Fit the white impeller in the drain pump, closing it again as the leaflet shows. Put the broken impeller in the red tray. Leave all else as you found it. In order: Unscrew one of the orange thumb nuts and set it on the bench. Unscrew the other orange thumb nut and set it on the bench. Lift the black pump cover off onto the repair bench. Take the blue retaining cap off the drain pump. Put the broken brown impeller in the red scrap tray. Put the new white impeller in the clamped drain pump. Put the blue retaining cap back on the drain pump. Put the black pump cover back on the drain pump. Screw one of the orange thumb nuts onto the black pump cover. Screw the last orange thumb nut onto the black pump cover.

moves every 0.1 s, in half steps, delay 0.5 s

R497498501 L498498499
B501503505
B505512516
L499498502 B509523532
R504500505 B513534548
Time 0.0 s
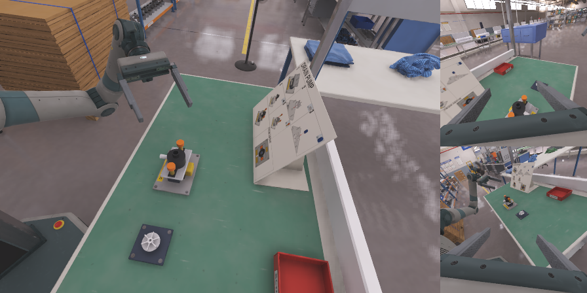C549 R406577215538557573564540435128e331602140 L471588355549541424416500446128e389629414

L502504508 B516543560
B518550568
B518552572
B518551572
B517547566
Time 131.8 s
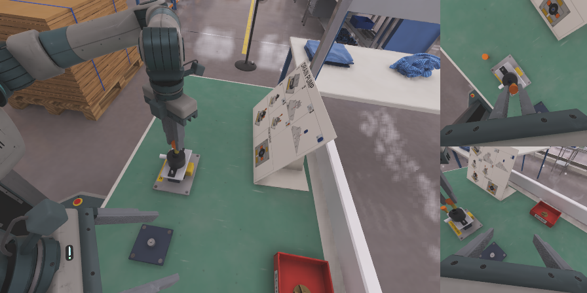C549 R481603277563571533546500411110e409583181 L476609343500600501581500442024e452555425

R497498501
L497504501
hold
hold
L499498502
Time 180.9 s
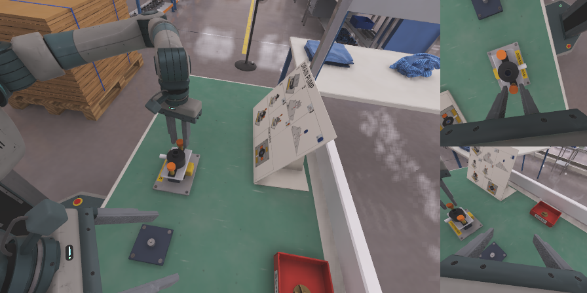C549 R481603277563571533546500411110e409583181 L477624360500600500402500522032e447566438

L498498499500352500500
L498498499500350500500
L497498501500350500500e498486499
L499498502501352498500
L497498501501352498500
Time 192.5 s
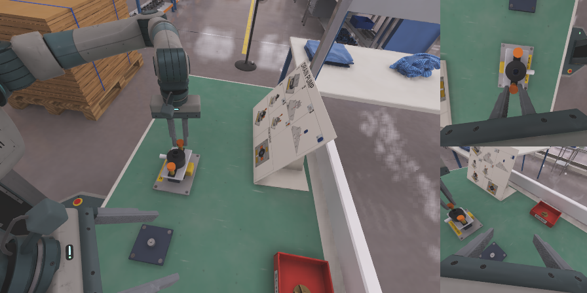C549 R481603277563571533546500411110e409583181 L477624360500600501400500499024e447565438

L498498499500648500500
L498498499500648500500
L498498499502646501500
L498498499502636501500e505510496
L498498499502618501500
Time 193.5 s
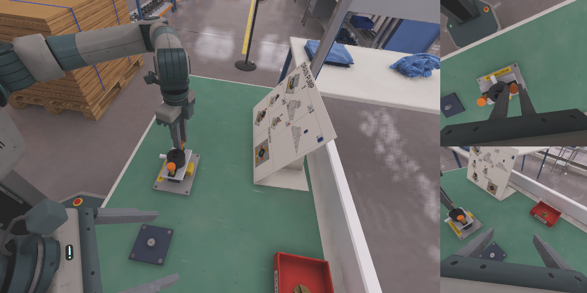C549 R481602277563571533546500411110e409583181 L477624360500600500547500589024e447570438

hold
hold
L498498499500466500500
L498498499500432500500
L498498499500394500500e500492500
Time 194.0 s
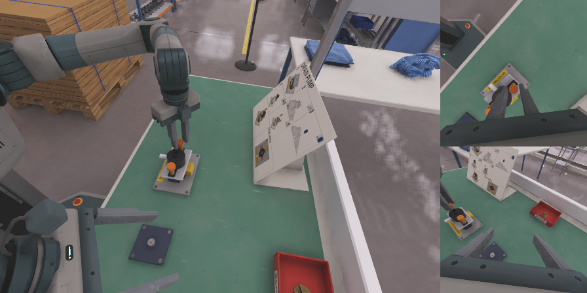C549 R481603277563571533546500411110e409583181 L477624360500600500571500570032e447570438

L498498499501372498500
L499498502501360498500
L497498501500354500500e499488497
L497498501500352500500
L498498499498352499500
L498498499500352500500
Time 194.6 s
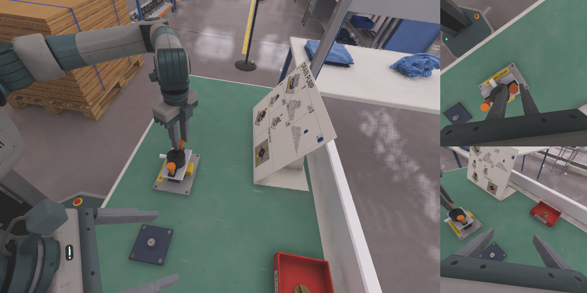C549 R481603277563571533546500411110e409583181 L477624360500600500548500588032e447570438

L498498499501352498500
L497498501500350500500e499490502
L497498501501350498500
L499498502499352497500
L497500501499352497500e499486497
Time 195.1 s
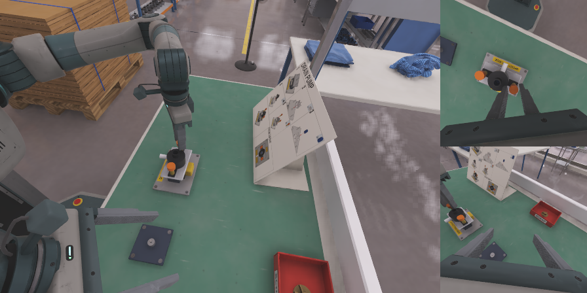C549 R481603277563571533546500411110e409583181 L477624360500600501451499587032e447568438

L498498499498352499500
L498498499500352500500
L497498501500352500500
L498498499500352500500
L498498499501352498500e499484497
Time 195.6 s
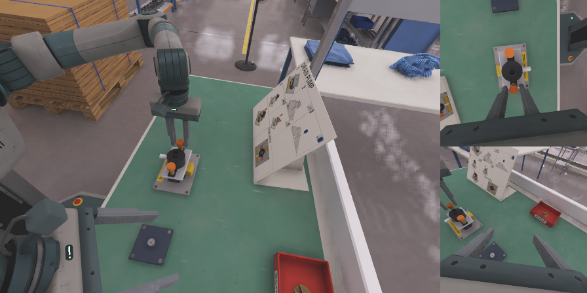C549 R481602277563571533546500411110e409583181 L477624360500600501400500501032e447566438

L497498501501352498500
L497498501501350498500
L497498501500350500500
L500498500498352499500
L500496500499354497500e499486497
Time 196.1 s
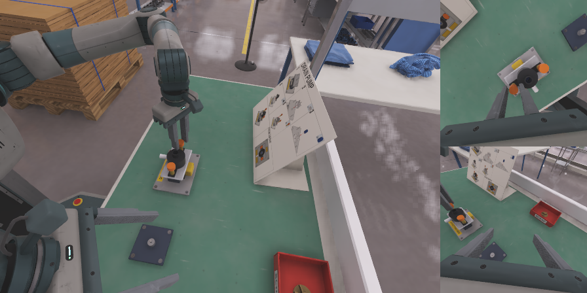C549 R481603277563571533546500411110e409583181 L477624360500600501449500414032e446563438

L500496500501366498500
L497498501500382500500
L497500501500416500500
L497498501500448500500
L498498499500476500500
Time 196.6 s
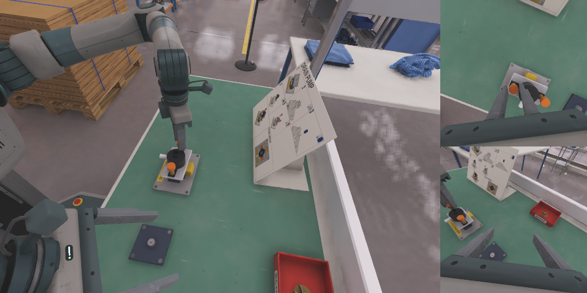C549 R481603277563571533546500411110e409583181 L477624360500600500549500413032e446561438

hold
L498498499
L497498501500500500488
hold
hold
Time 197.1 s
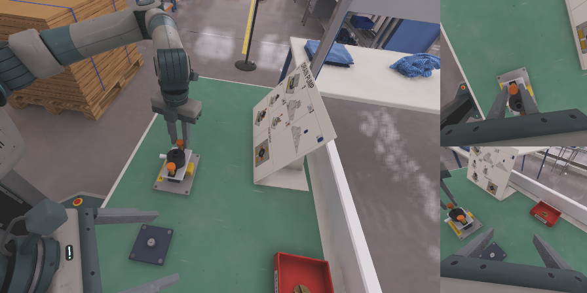C549 R481603277563571533546500411110e409583181 L477624360500600500595500470032e445559439

L500498500500500500493
hold
hold
L500498500500532500500
L500498500500568500500
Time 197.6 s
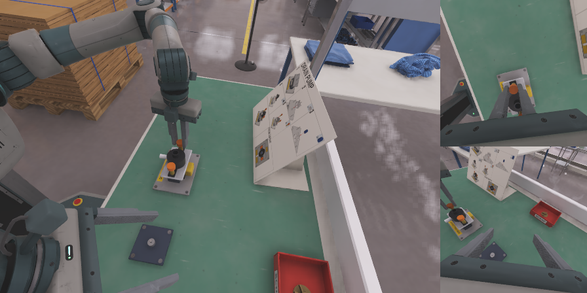C549 R481603277563571533546500411110e409583181 L477624360500600500596500474024e445559438

L500498500500606500500e503508499
L500498500500628500500
L500498500500642500500
L500498500500648500500
L500498500500650500500e504512497
L500498500500650500500
L500498500500650500500
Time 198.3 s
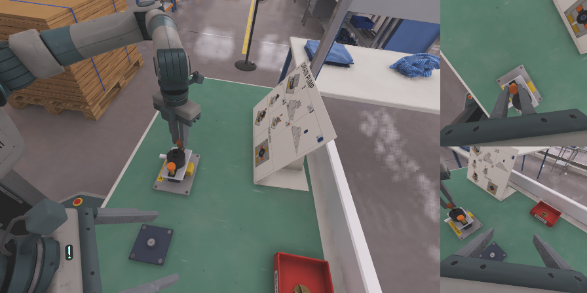C549 R481603277563571533546500411110e409583181 L477624360500600500580500440024e446559438

L500498500500650500500
L500498500500650500500e504514497
L500498500500650500500
L500498500500650500500
L499498497500650500500e504512497
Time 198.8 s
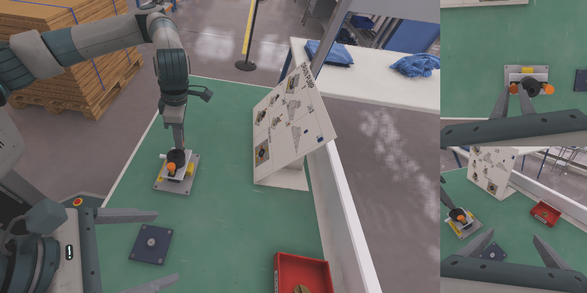C549 R481603277563571533546500411110e409583181 L477624360500600500490500400024e446562439

L499498497500650500500
L499498497499650502500
L498498499499650502500
L498498499499650502500e503512499
L498498499500650500500
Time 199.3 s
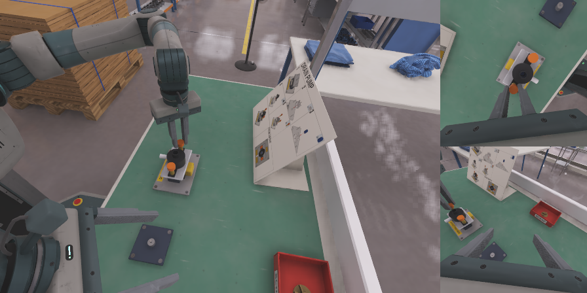C549 R481603277563571533546500411110e409583181 L477624360500600501409500459024e446565439

L498498499500650500500
L498498499500650500500
L498498499500650500500e504508493
L498498499500648500500
L498498499500646500500
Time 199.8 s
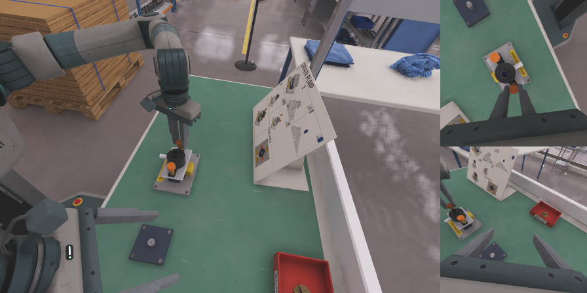C549 R481603277563571533546500411110e409583181 L477624360500600500418500558024e447567439

L498498499500634500500
L498498499500618500500
L498498499500584500500
L498498499500552500510
L498498499500526500509
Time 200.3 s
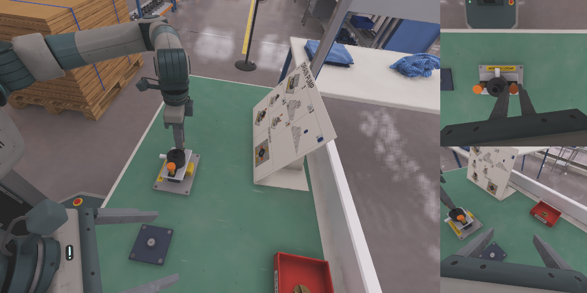C549 R481603277563571533546500411110e409583181 L477624360500600500510500600024e447569438

hold
hold
hold
hold
hold
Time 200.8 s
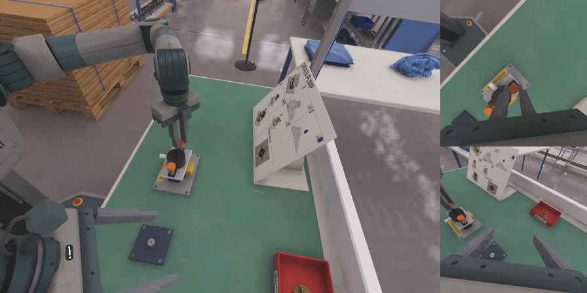C549 R481603277563571533546500411110e409583181 L477624360500600500569500572024e447571438

hold
L497498501500466500500e500494500
L499498502500432500500
L499498502500394500500
L497498501500372500500e499492502
L497498501500358500500
L497498501500354500500
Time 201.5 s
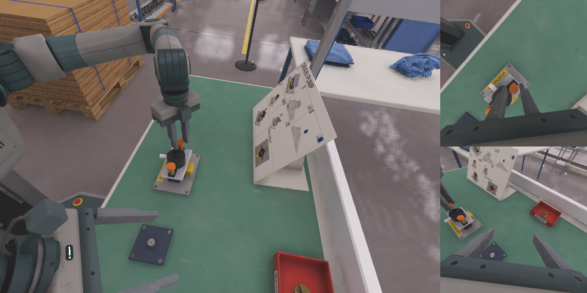C549 R481603277563571533546500411110e409583181 L477624360500600500571500570033e447571438

L497498501500352500500e500486496
L498498499500352500500
L498498499500352500500
L497498501500352500500
L497498501501352498500
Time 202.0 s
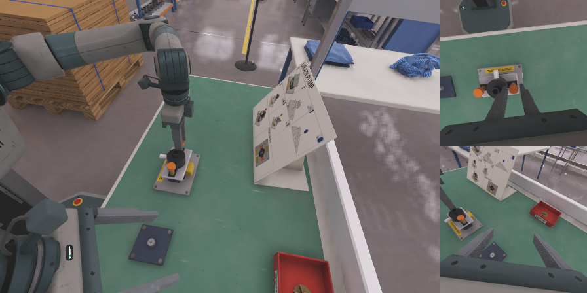C549 R481603277563571533546500411110e409583181 L477624360500600500501500600033e447569438

L497498501501350498500e499490502
L498498499500352500500
L498498499500352500500
L498498499500352500500e499486497
L498498499501352498500
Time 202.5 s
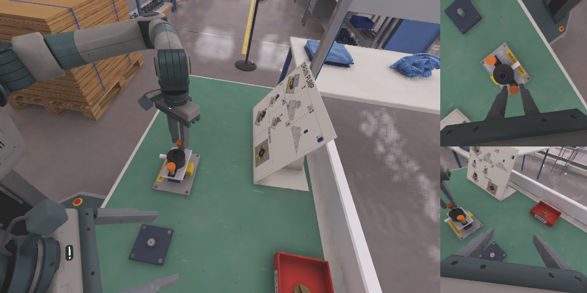C549 R481603277563571533546500411110e409583181 L477624360500600500414500551033e447567438

L499498502501350498500
L497498501499352497500
L497498501498352499500
L497498501498352499500e498486499
L497498501500350500500
